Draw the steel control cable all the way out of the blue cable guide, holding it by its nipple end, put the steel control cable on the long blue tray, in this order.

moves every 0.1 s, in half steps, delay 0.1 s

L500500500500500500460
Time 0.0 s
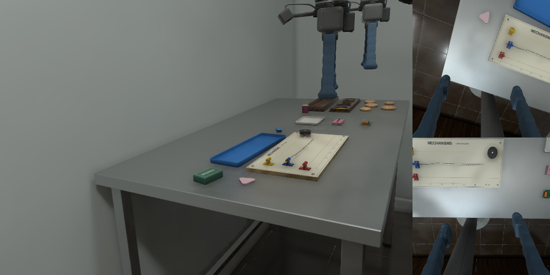C514 R619519504500600500536500593124e679458562 L565526433500600500536500593124e562473351

L498504503500490500460
L494508508500476500460
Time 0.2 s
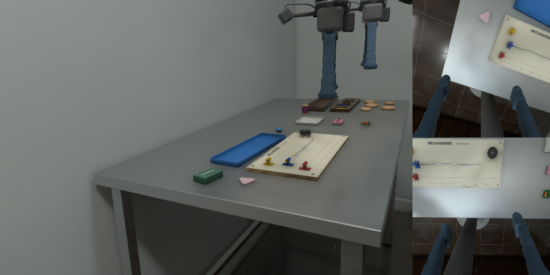C514 R619519504500600500536500593124e679458562 L565526433500600500536500593124e562473351

L490516515500462500500
L484524523500454500460
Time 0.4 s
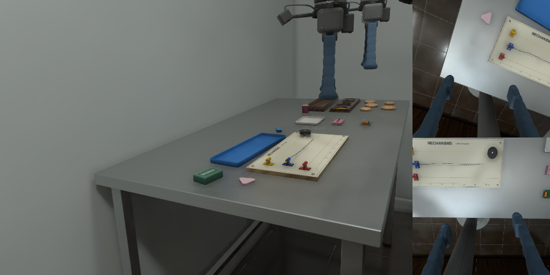C514 R619519504500600500537500593124e679458562 L565527434500600500529500596098e562473351

L479534531500452500460
L472544541500450500460
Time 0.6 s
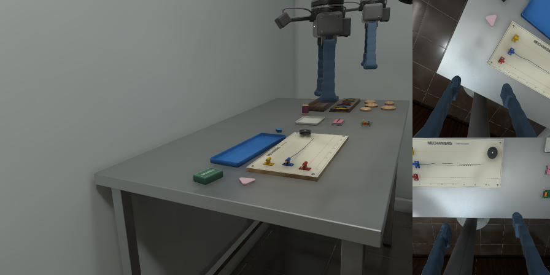C514 R619519504500600500537500593124e679458562 L563529436500600500517500599084e561474352

L467552548500450500460
L464556553502450501460
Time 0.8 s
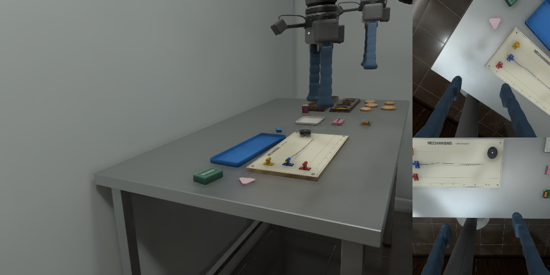C514 R619519504500600500536500593124e679458562 L561532439500600500503500600070e560476355

L462560556502452501462
L463562557502452501500
